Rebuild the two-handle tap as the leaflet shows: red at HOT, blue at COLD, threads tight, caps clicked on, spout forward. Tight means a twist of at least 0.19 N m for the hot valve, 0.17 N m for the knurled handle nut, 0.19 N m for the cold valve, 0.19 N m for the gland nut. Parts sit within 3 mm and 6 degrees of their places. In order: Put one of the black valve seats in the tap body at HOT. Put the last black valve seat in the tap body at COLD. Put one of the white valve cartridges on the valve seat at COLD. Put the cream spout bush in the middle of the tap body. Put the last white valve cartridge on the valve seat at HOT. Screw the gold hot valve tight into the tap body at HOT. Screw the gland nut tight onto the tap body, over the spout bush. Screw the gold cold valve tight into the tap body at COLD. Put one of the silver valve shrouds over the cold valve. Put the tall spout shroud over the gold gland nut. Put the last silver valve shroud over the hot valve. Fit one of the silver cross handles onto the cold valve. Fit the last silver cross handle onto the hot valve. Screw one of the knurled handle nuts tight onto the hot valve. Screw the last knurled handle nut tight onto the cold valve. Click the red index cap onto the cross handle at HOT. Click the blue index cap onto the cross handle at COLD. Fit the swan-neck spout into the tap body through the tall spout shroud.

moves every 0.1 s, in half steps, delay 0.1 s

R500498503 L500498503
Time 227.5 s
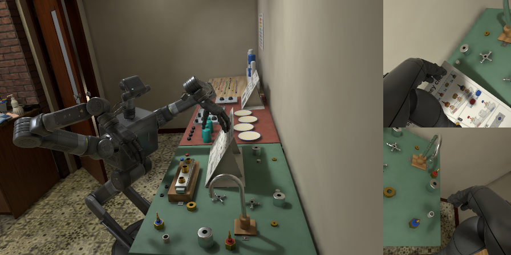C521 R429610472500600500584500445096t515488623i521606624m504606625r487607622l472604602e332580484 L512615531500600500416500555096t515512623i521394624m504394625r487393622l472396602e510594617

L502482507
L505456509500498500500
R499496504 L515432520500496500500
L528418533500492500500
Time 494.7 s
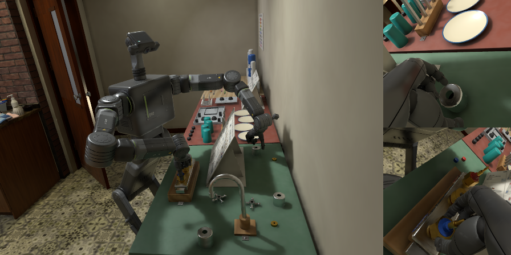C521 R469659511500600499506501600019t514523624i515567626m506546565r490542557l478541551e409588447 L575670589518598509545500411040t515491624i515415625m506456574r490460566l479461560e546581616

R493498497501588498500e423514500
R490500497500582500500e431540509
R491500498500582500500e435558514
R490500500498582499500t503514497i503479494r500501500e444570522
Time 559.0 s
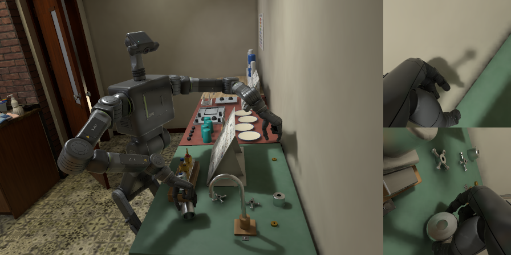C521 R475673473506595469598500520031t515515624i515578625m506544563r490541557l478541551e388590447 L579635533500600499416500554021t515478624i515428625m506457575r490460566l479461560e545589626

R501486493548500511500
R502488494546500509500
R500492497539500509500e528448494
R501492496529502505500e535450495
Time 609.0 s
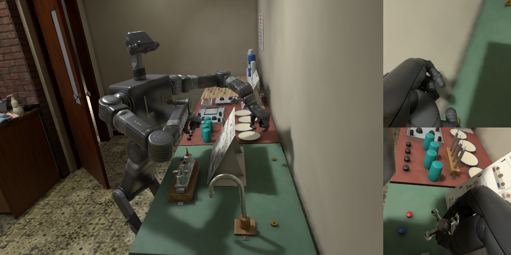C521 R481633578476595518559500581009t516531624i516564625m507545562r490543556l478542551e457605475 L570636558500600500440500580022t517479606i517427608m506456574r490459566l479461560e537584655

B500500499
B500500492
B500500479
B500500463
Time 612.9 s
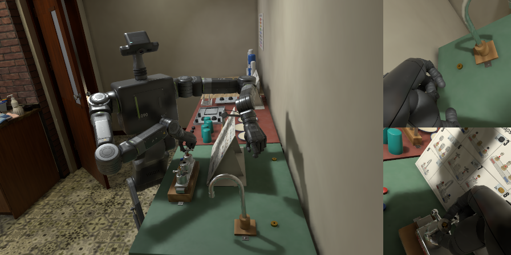C521 R476648554486595526588500548008t515531624i516564625m507545562r490543556l478542551e404613477 L548636497500600500483500599022t517479606i517427608m506456574r490459566l479461560e562584597

R497506500
R497498500
hold
hold
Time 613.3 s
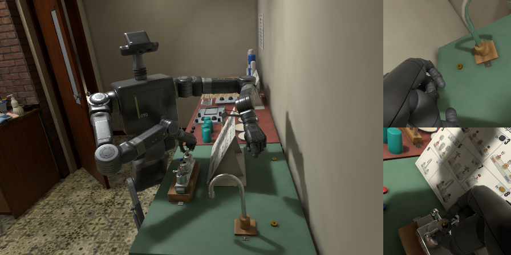C521 R476649554486595526588500548008t515531624i516564625m507545562r490543556l478542551e404613477 L548636497500600500483500599022t517479606i517427608m506456574r490459566l479461560e562584597

hold
hold
hold
R497498503t502519493i502482494m500500501
Rt503524491i504478492
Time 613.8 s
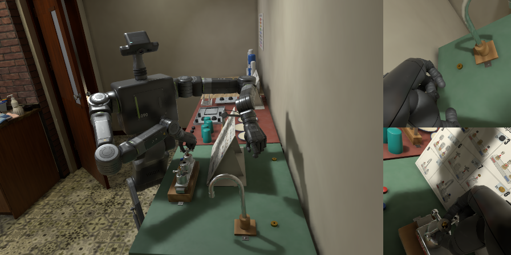C521 R476649554486595526588500548008t515531624i516564625m507545562r490543556l478542551e404613477 L548636497500600500483500599022t517479606i517427608m506456574r490459566l479461560e562584597

R497500503i504478492
R496500502
Ri502477491
R496500499
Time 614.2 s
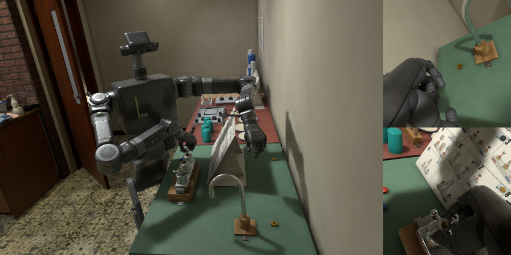C521 R476649554486595526588500548007t515532624i516564625m507545563r490543556l478542551e404614477 L548636497500600500483500599022t517479606i517427608m506456574r490459566l479461560e562584597

hold
R497500497
R498498499
hold
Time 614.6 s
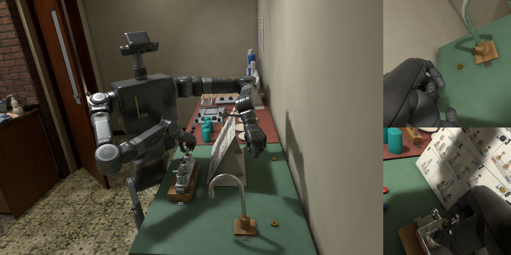C521 R476649554486595526588500548007t515532624i515564625m507545563r490543556l478542551e404614477 L548636497500600499483500599022t517479606i517427608m506456574r490459566l479461560e562584597

R500500500
R499500502
R497498503
hold
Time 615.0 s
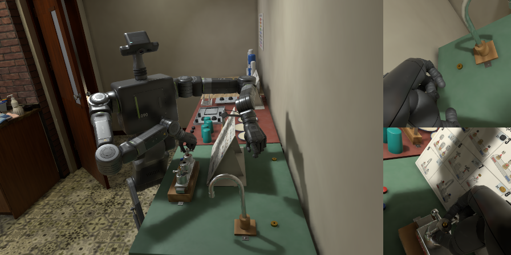C521 R476649554486595526588500548007t515532624i515564625m507545563r490543556l478542551e404614477 L548636497500600500483500599022t517479606i517427608m506456574r490459566l479461560e562584597

R496498502
R496500499
hold
hold
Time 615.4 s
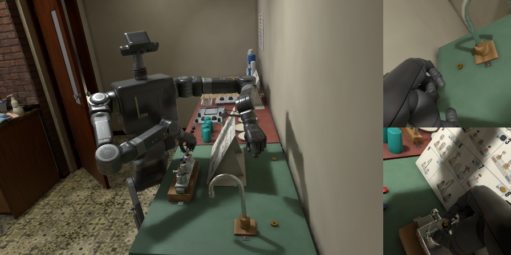C521 R476649554486595526588500548007t515532624i515564625m507545563r490543556l478542551e404614477 L548636497500600500483500599022t517479606i517427608m506456574r490459566l479461560e562584597

hold
R497500500
R497504500
R497506500
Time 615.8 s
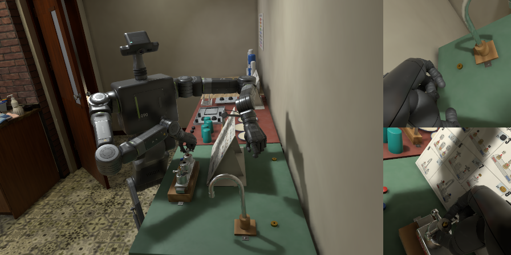C521 R476650554486595526588500548007t515532624i515564625m507545563r490543556l478542551e404614477 L548636497500600500483500599022t517479606i517427608m506456574r490459566l479461560e562584597

R497508500
R497508500
R497508500
R497506500
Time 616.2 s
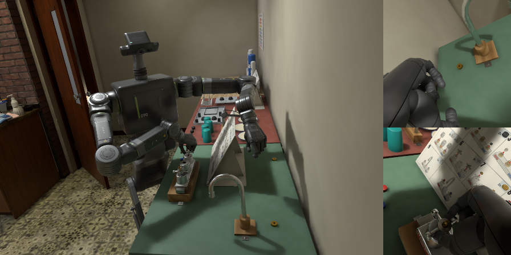C521 R476652554486595526588500548007t515532624i515564625m507545563r490543556l478542551e404615477 L548636497500600500483500599022t517479606i517427608m506456574r490459566l479461560e562584597

R497506500
R497506500
hold
hold
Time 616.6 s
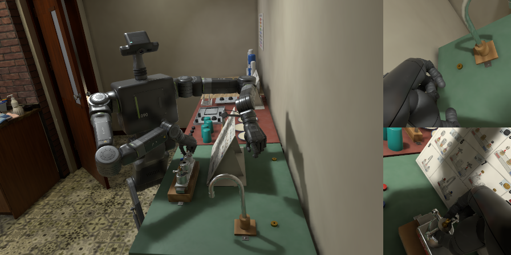C521 R476653554486595526588500548007t515532624i515564625m507545563r490543556l478542551e403616478 L548636497500600499483500599022t517479606i517427608m506456574r490459566l479461560e562584597

R497498500
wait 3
Rt501515495i502484495
Rt500504499i500496499
Rt500499500i500501500
Rt500499500i500501500
Rt500498500i500501500
Rt500498500i500502500
Rt500493500i500505500m500499503r500499502l500499501
Ri500506500m500499506r500496504l501498505
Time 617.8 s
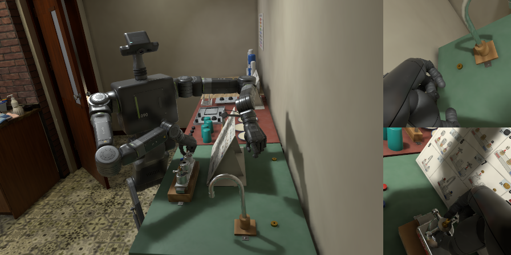C521 R476653554486595526588500548014t515528624i515569625m507545564r490543556l478541551e403616478 L548636497500600500483500599022t517479606i517427608m506456574r490459566l479461560e562584597

Ri500504500m500500506r500499505l500499504
Ri500500501m500500506r500499503l501498504
Ri500499500m500500505r500501504l500499504
Rl501499504
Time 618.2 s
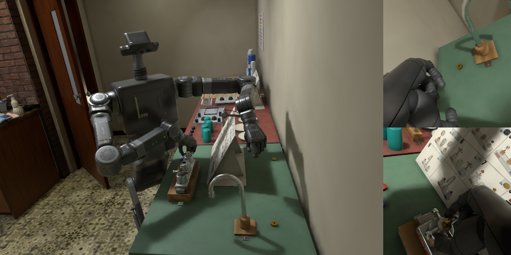C521 R476653554486595526588500548020t515523624i515572626m507544571r490541561l478539556e403616478 L548636497500600500483500599022t517479606i517427608m506456574r490459566l479461560e562584597

Ri500499500r500501503
Rm499500501r500500502
hold
Rt500499501i500501500m500500501
Rt500494501i500507501
Rt500483502i500518501
